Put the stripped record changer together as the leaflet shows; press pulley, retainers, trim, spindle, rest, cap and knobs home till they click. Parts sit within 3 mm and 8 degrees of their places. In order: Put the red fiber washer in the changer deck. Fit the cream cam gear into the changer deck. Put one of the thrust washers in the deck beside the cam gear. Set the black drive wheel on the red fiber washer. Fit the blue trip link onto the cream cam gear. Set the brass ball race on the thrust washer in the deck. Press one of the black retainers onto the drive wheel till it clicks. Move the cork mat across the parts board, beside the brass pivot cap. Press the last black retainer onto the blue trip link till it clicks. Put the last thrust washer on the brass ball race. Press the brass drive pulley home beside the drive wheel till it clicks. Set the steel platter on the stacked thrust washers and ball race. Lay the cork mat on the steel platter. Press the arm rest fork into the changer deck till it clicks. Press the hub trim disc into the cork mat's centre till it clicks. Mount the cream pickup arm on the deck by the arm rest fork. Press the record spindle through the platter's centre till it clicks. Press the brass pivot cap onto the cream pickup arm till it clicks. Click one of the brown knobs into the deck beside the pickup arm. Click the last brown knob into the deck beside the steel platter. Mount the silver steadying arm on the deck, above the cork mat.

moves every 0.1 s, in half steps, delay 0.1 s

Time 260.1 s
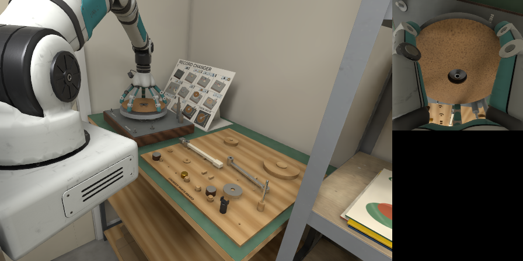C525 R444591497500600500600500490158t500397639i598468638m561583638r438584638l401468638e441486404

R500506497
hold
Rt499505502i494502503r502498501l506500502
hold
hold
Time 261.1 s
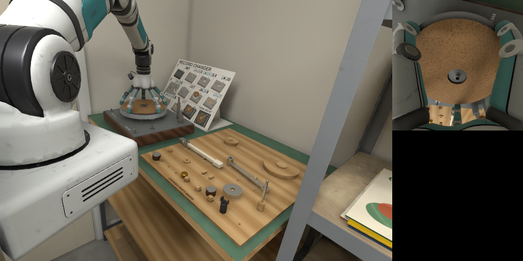C525 R444592497500600500600500490158t500396638i599467638m561584637r438584637l400467637e441486405

Rt500498498i502500498m501502499r499502498l498500499
Rt500495495i506498496m504505496r497505496l495498496
Rt500494495i506498496m504505496l494498496
hold
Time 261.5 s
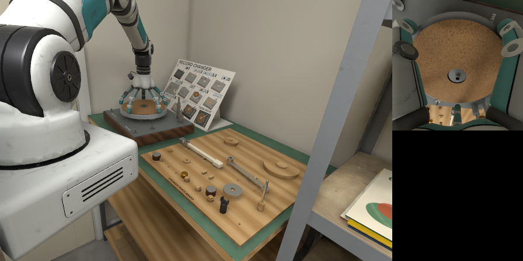C525 R443592497500600500600500490158t500392634i603466635m564588635r436588634l397466634e441486405

hold
Rr499502499
hold
Ri501500499
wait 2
R498502504
R497506510
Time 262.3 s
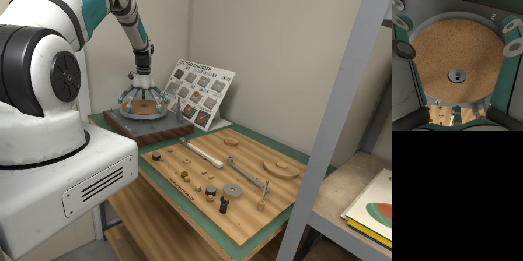C525 R443592498500600500600500490158t500389632i604466634m565590633r435590633l395465633e441487405

R499504508
R501498504
R501498502
R500498500
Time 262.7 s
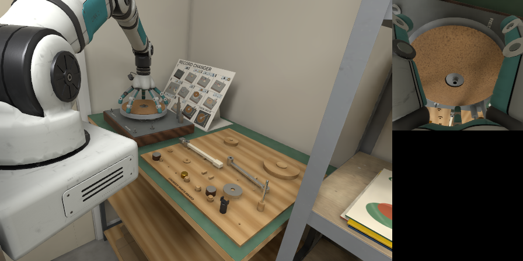C525 R443593500500600500600500490158t500389632i604466634m565590633r435590633l395465633e441490406

R498498501
R498496501
hold
R502496496
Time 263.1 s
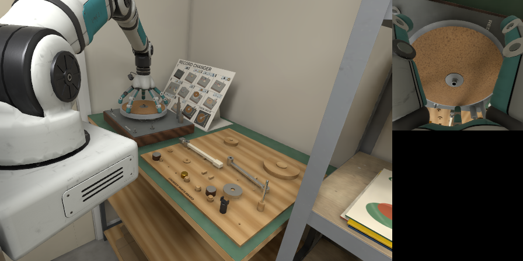C525 R443593500500600500600500490158t500389632i604466634m565590633r435590633l394465633e441490406

R504496485
R505494477
R503494480
hold
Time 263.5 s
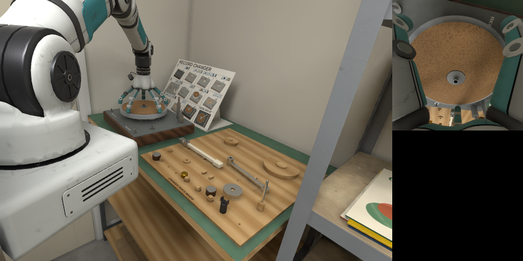C525 R443593498500600500600500490158t500389632i604466634m565590633r435590633l395465633e441487405

hold
hold
hold
R500488497t500502501i498501501m499499500r501498501l502501501
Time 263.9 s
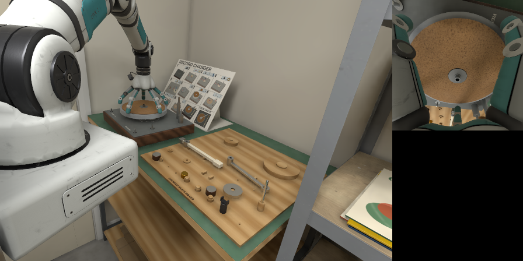C525 R443593498500600500600500490158t500389632i604466634m565590633r435590633l395465633e441487405

R501478494t500505504i494502504m497496503r503495503l505502503
R507466485t500508507i492503507m495493506r505493506l508503506
R515462472t500510508i490503508m494492507r506492507l510503507
R526462454t500511508i489503508m493491508r507491508l511504508
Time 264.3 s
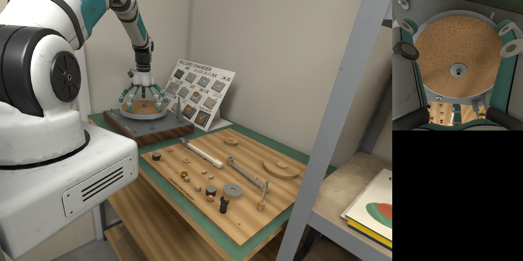C525 R445587495500600500600500490158t500397639i597469640m561584638r439584638l402468638e442481402

R534468437500502500500t500511507i488504507m493491508r507490508l511504508
R540474428t500511505i489504504m493490506r507491506l510503506
R540480428500502500500t500509503i489504502m493490504r507491504l511503504
R540486428t500507502i490503501m493490502r507491502l511503502
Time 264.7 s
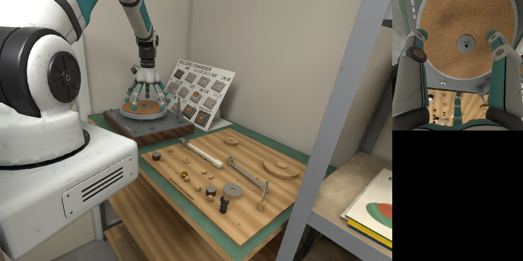C525 R453582481500600501599500489158t500411646i583473646m553572646r447573646l414472646e445468393

R541488427i491503501m494492501r506492501l510503501
R541490427499502498500t500504500i491503500m494492500r505492500l509503500
R540490425t500505500i490503500m494492500r505492500l509503500
R540492425498502501500t500508500i489503500m494492500r506491500l510503500
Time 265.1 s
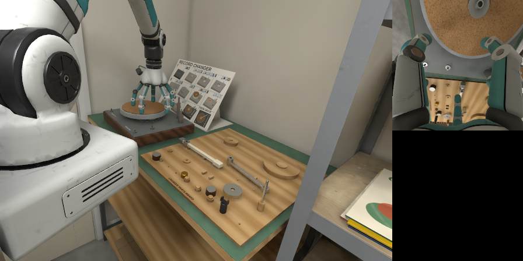C525 R462580464500600501599500488138t500418647i569478647m544560647r456561647l429477647e448458383

R540492425498502501500t500509500i489503500m494491500r507491500l510504500
R541494427t500510500i489504500m493491500r507491500l510504500
R541496427499502498500t500509500i489504500m493491500r507491500l510504500
R540496425t500509500i489504500m493491500r507491500l511503500
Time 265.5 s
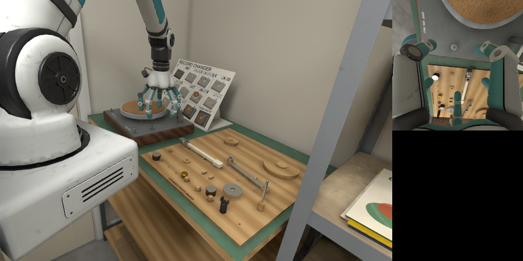C525 R470579451500600500599500487116t500429647i558481647m537551647r463551647l439481647e451452374

R540496425500502500500t500509500i489503500m494491500r507491500l511503500
R540496425500502500500t500509500i489503500m493491500r507491500l511503500
R540498425t500510500i489504500m493491500r507490500l511504500
R541498427500502500500t500509500i489504500m493490500r507490500l511504500
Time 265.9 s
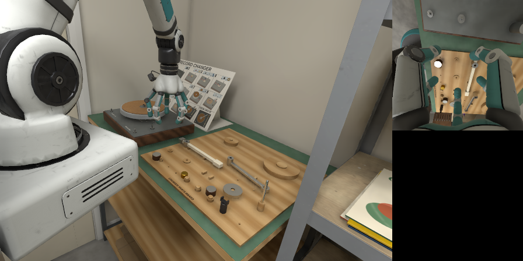C525 R480579433500600501599500486087t500442647i543486647m528539647r472539647l454485647e454447365

R541498427t500509500i488504500m493490500r507490500l511504500
R541498427t500510500i488504500m493490500r507490500l511504500
R540498425497502500500t500511500i488504500m493490500r507490500l511504500
R540498425t500511500i493502500m493490500r507490500l512503500
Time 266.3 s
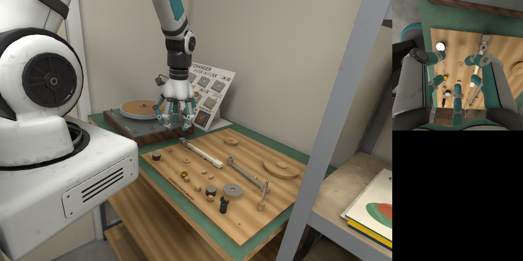C525 R488579420500600500599500484063t500453647i531490647m521529647r479529647l465489647e456443356

R540500428499502498500t500511500i495502500m496495500r503495500l506502500
R540502428500502500500t500511499i496501499m496495499r503495499l506502499
R540502425500502500500t500511499l504501499
R540502425t500506500i498501500
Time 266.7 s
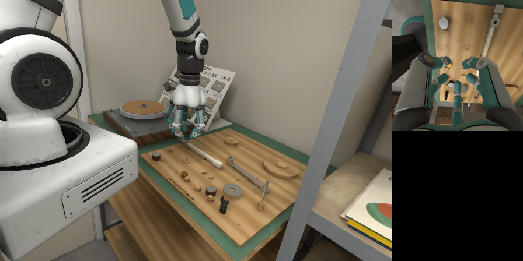C525 R496580405500600500599500483043t500467647i526492646m516522647r484522646l473491647e457441349

R540502425499502498500t500505500r501499500
R538504426t500505500
R540506428t500505498i493502497m496494497r504495497l507502497
R540508428500502500500t500501500i499500500m500500501r501500500l501500500
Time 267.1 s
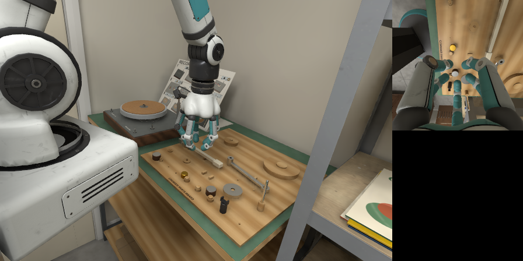C525 R506581387500600501598500482033t500474646i522493646m513519645r486519645l477492645e459440343

R541510427t500502499i497501499m499498499r502498499l502501499
R541512427499502498500t500506498i493502497m496494497r504494497l507502497
R540514428t500499500i501499500m501501500r499501501l499500501
R536520430499502498500t500498502i504498502m502503502l497499502
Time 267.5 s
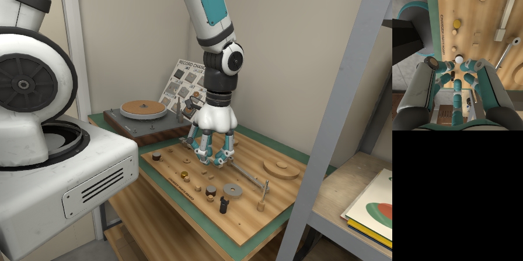C525 R514583374500600501598500481026t500477645i519494644m512516644r488517644l481493644e462440340

R536526433t500497502
R533536440
R529546450497502500500m501501500
R516544471i501500500
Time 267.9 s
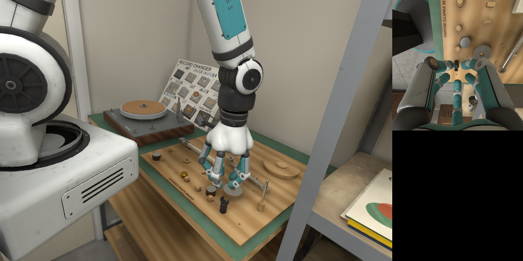C525 R522592361500600500598500479035t500474647i524492647m515521647r485520646l476492646e471443339

R505534489
R499520498
R497508500
hold
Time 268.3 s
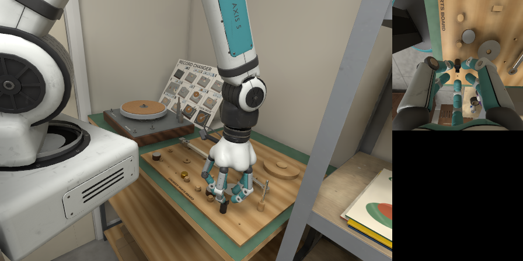C525 R522596360500600500598500479035t500474647i525492647m515521646r485520646l476492647e476445340

hold
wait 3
R498500501
hold
hold
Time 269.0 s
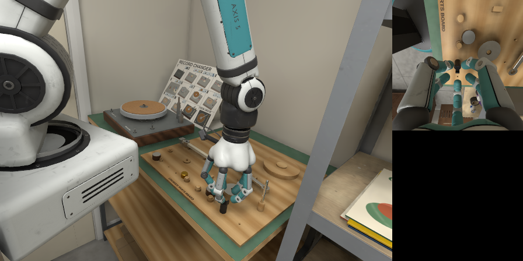C525 R522597361500600500598500479035t500474647i525492647m515521646r485520646l476492647e476445341

R499500498
hold
R499502498
R499512498
R499524498
R500534497
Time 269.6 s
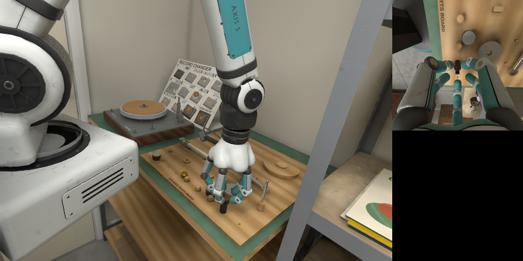C525 R522599360500600500598500479035t500474647i525492647m515521646r485520646l476492647e478447342

R500538497
R499530498
R500518500
hold
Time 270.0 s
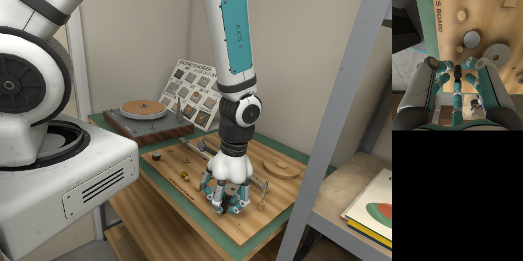C525 R522606360500600499598500479035t500474647i525492647m515521646r485520646l476492647e484450344

hold
hold
Rt500504500i496501500m498498500r502498500l503501500
Rt500508500i493503500m496495500r504495500l506502500
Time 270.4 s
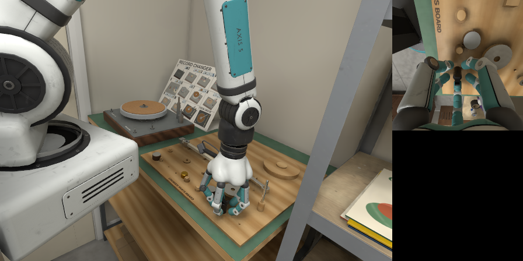C525 R522606360500600500598500479034t500475647i524492647m515521646r485520646l476492647e484450344

Rt500510500i490503500m494492500r506492500l509503500
Rt500511500i489504500m493491500r506491500l511504500
Rt500506500i494502500m497496500r503496500l505502500
Rt500505500i494502499m497495500r503495500l506502500
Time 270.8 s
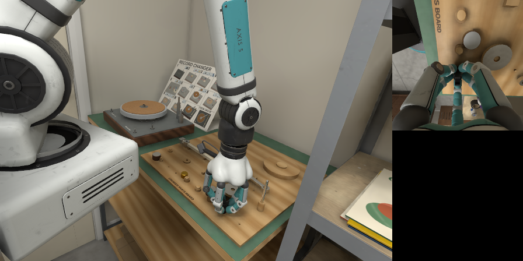C525 R522606360500600500598500479015t500485648i515495648m509513647r491513647l485495648e484450344

Rt500505497i493502496m496494496r504494496l507502496
R499500498t500512493i484505490m490486490r510486490l516505490
Rt500516489i478507484m487482484r513481484l522507484
Rt500515491i481506487m488484487r512483487l519507487
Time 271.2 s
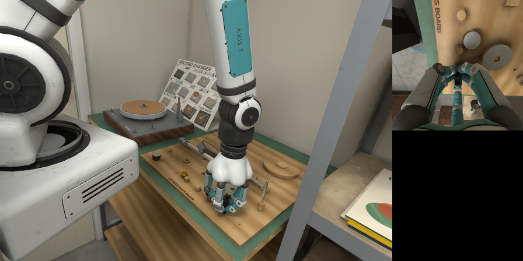C525 R522606360500600500598500479012t500487647i513496647m508512646r492512647l487495647e484450344

Rt500515491i479507486m487483487r513482486l521507486
Rt500518489i476508483m485480484r515479483l524508483
Rt500519488i475508482m485479483r515478482l525508482
R499494498
R499484498l525509482
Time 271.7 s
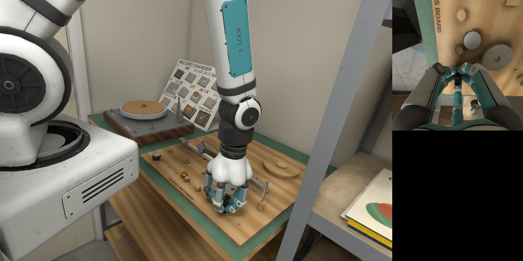C525 R522606360500600500598500479012t500487646i513496646m508511646r492512646l487495646e484450344

R497470502
R495456506
R483444522
R470434544
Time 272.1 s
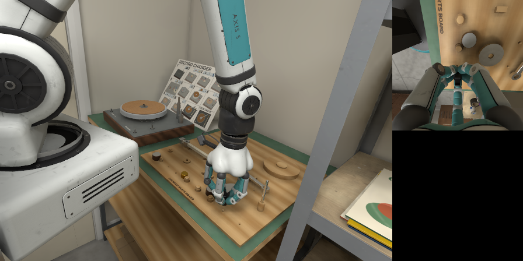C525 R520597363500600500598500479012t500487646i513496646m508511646r492512646l487496646e476445342

R457436567
R449448583
R443464589501500502500
R443474592m484480482r515477481
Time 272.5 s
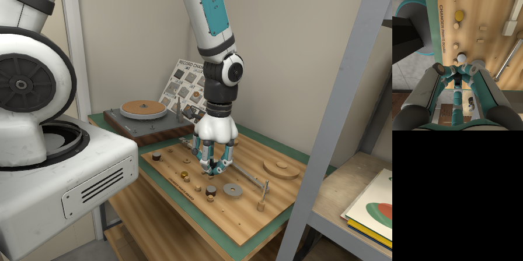C525 R510586379501600499598499479012t500487646i513496646m508511646r492512646l487496646e463441343

R443480592
R441484593
R439488594501502502500
R441492596
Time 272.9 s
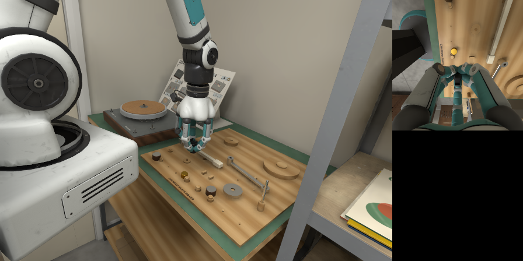C525 R497583399501600499598499479012t500487646i512496646m508512646r492512646l487496647e458441349

R441494596
R442496595
R442498595
R441500596
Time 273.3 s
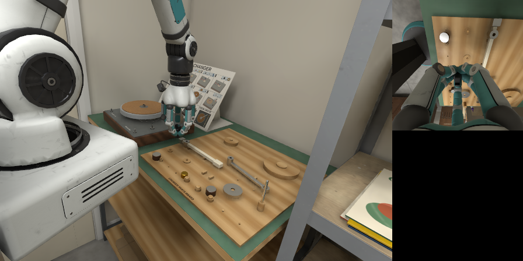C525 R484582420501600499598499479012t500487646i512496646m508512646r492512646l487496647e455444358

R439502594
R441502593
R441504593
R441506593
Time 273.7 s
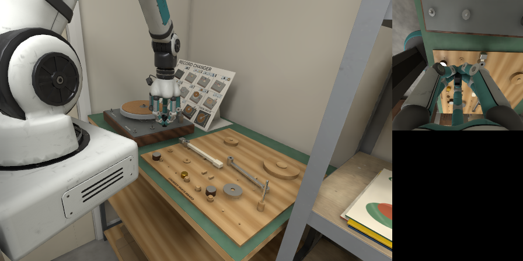C525 R471582440500600499598499478012t500487646i512496646m508512646r492512646l487496647e451449370

R445512588503502500500
R449518583
R462524561
R482528530
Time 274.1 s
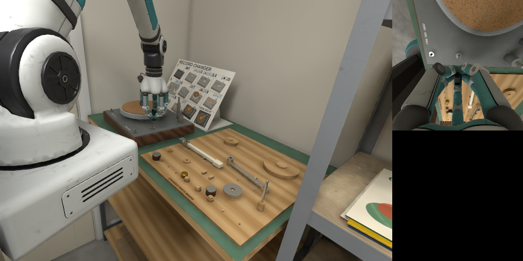C525 R460587459501600499597499478012t500487646i512496646m508512646r492512646l487496647e448457382

R495524506i476508483m485480483r514477481l525510481
R500514497
R500504497
hold
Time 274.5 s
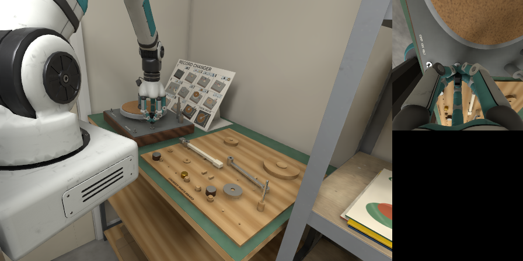C525 R459590459500600500597500478012t500487646i513496646m508511646r492512646l487496646e448459384

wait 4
R502498496
R504498495
hold
hold
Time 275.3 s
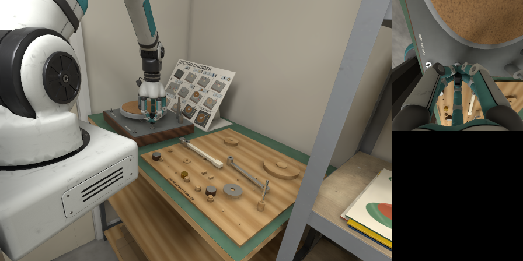C525 R460590459500600500597500478012t500487646i513496646m508511646r492512646l487496646e448459384

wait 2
R498502497
R498506497500502500500
R499508496
R500508497
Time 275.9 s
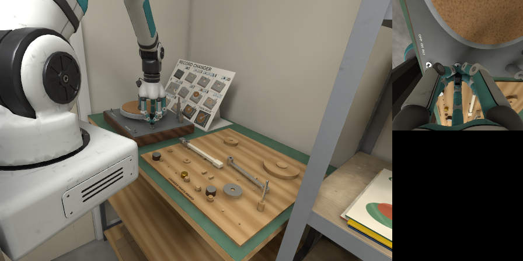C525 R459592459500600500597500477012t500487646i513496646m508511646r492512646l487496646e448460385

R500506497
R500506497
R500506497
R502508496
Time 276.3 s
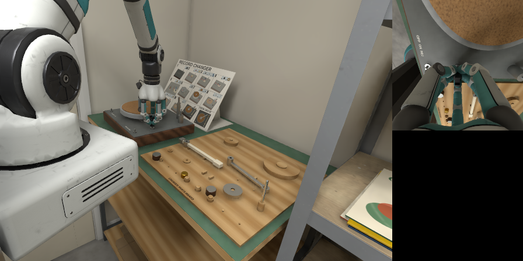C525 R459593459500600500597500477012t500487646i513496646m508511646r492512646l487496646e448461385

R502508496
hold
hold
R499500496m484481484r514476481
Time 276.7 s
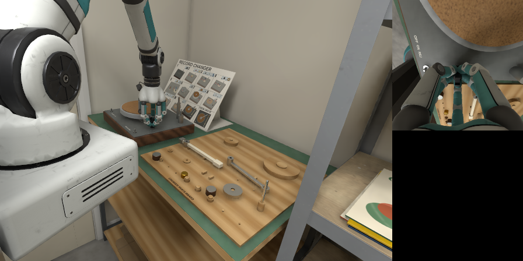C525 R459595459500600500597500477012t500487646i513496646m508511646r492512646l487496646e448461386

hold
hold
R500504497
R500510497
R500516497
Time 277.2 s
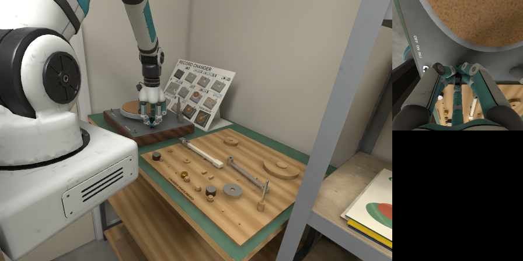C525 R459595459500600500597500477012t500487646i512496646m508512646r491512646l487496646e448461386

R500520497
R501520494
R501518494i475508481m485479482r516478482l525508482
hold
hold
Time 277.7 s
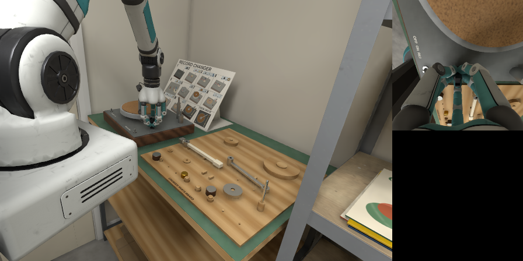C525 R459595459500600501597500477012t500487646i512496646m508512646r492512646l487496646e448462387

R501508494t500510494i486504492m492489492r508488492l513505492
R501500494t500501500i500500501m500500501r500499500l501500500
R501500494t500499500i501500500m500501500r499500500l499500500
R501500494
Rt500500499i500500499m500500499r500500499l500500499
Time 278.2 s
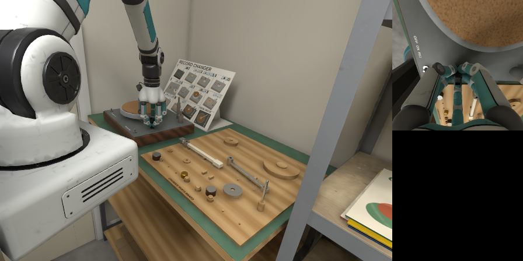C525 R459595459500600500597500477016t500485647i515495647m510513646r491514646l485495646e448461386

Rt500499499i500500499m500500499r499500499l499500499
Rt500495499i504499499m502504499r497504499l496499499
Rt500490500i509497500m505508500r494507500l491497500
Rt500490500i511496499m506509500
Rt500495500i507497500m504505501r497504501l494498501
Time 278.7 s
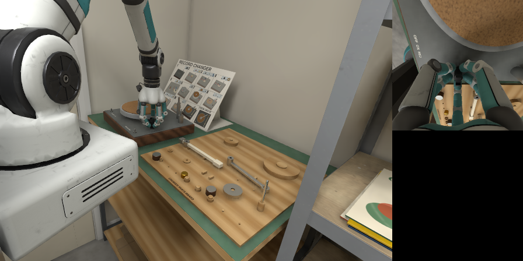C525 R459596459500600500597500477033t500475646i523493646m514520646r486520646l478492646e448461386

Ri502499501m501501501
Rt500498501i501500501m501501501r499502501l497499501
Rr499502500
Ri501500500r499501500l498500500
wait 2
R500490497t500497500i503499500m502502500r498502500l497499500
R500480497t500494500i506498500m504505500r496505500l494498500
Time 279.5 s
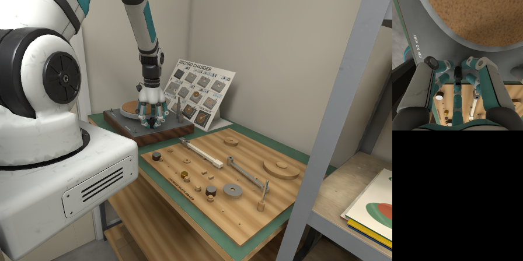C525 R459595459500600500597500477038t500473647i526492647m516522647r484522647l474492647e448461386

R500468497t500491500i509497500m505507500r494508500l491497500
R504462495t500490500i510496500m506509500r493509500l490497500
R520458476t500490500i510496500m506509500r493509500l490497500
R539458455500502500500
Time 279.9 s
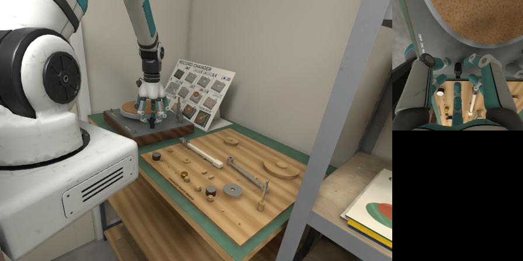C525 R461588457500600500597500477062t500461647i537488647m522531647r477531647l464488647e448457381

R557466432500506500500
R568480420500506500500i502500500l498499500
R573488416500506500500r500501500
R573492416498506501500
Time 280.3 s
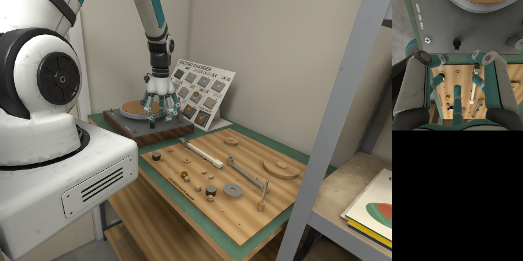C525 R473583444500600501596500474069t500457647i540487647m525535647r475534647l460487647e453450371

R573496416498506501500
R574498414499506498500
R574498414499506498500
R573498416499506498500
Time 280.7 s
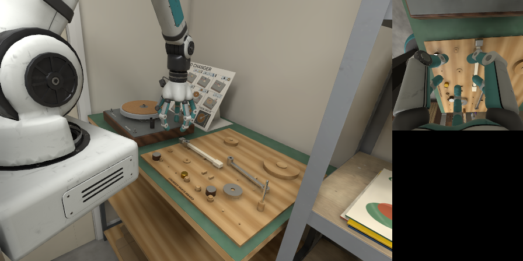C525 R490582424500600500595500468070t500457647i541487647m525535647r475535647l459487647e458446361

R573502416499506498500
R572504415499506498500
R572506415500506500500
R573508416500506500500
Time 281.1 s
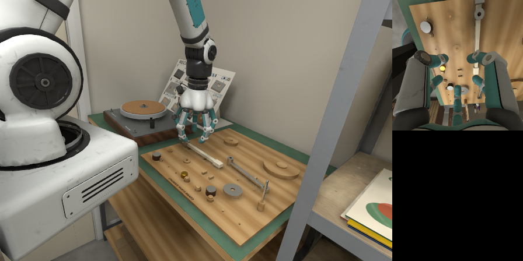C525 R504583409500600500594500465070t500457647i541487647m525535647r475535647l459487647e464444354

R573514416499506498500
R571520417499506498500
R571528420499506498500
R566536424499504498500
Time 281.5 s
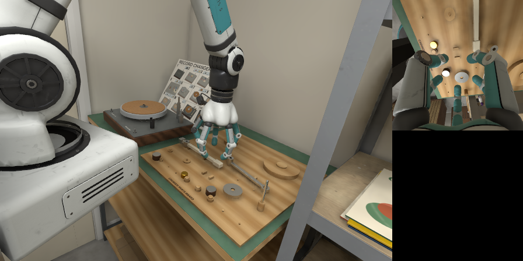C525 R522588389499600501592501460070t500457647i541487647m525535647r475535647l459487647e472446350

R554550437499504498500
R538562453
R520556476499502498500
R507538493
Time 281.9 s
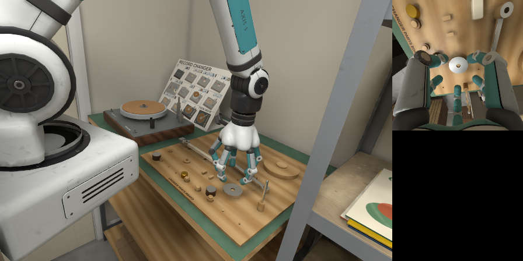C525 R531600379499600500591501458070t500457647i541487647m525535647r475535647l459487647e483452351

R499518498
R497508500
R499502498
hold
